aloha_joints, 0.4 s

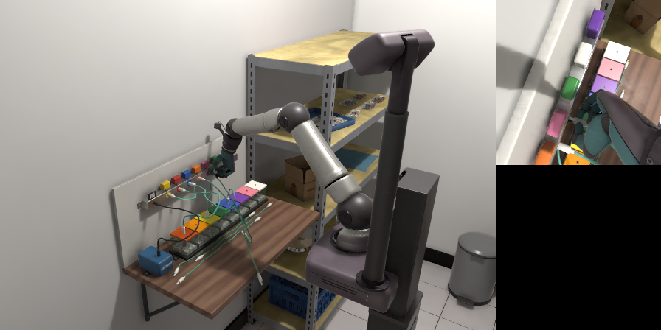R joints 14 49 -6 62 18 55 80, 717 -120 1067, 39 65 -66, -2 -71 -71, 0, tips 15 35 106, 19 55 108, 6 45 62, -10 43 56, -22 42 51. Torso joints 760. Base. Camera -328 1153 1854, 51 -76 -41, -83 -56 0
[0.237, 0.853, -0.105, 1.090, 0.313, 0.957, 1.402, 0.00, 0.015, 0.035, 0.106, 0.019, 0.055, 0.108, 0.006, 0.045, 0.062, -0.010, 0.043, 0.056, -0.022, 0.042, 0.051, 0.760, 0.000, 0.000, 0.000]

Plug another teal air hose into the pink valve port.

[0.221, 0.890, -0.124, 1.013, 0.303, 1.011, 1.457, 0.00, 0.022, 0.055, 0.094, 0.023, 0.037, 0.094, 0.006, 0.045, 0.062, -0.010, 0.043, 0.055, -0.022, 0.042, 0.051, 0.760, 0.000, 0.000, 0.000]
